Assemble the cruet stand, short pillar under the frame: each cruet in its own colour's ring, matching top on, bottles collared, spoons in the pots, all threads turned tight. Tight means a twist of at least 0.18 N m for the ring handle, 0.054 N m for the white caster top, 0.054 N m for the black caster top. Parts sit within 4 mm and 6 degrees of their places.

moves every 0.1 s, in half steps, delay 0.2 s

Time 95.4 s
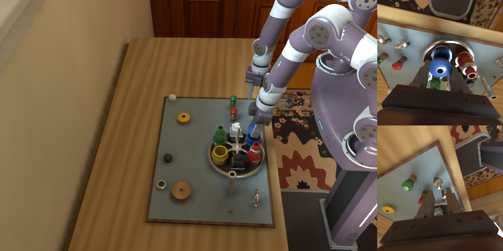C548 R556742500495598484596501472030e585622504 L552741456483599500497500400049e581620437

L502500499
hold
hold
hold
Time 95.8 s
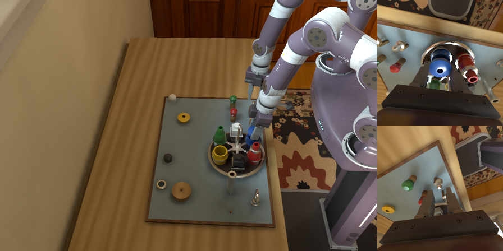C548 R556742500495598484596501472030e585622504 L552742456483599500497500400049e581621437

R502506499 L502508499
R502516499 L502518499
R503530500 L502520499
R501538502 L502516499
R502534499 L502510499
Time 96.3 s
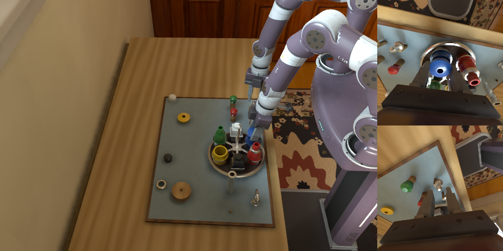C548 R556746500495598483596500472030e584625504 L552745456483599500497500400049e581624438

R502524499 L502504499
hold
hold
R502498499
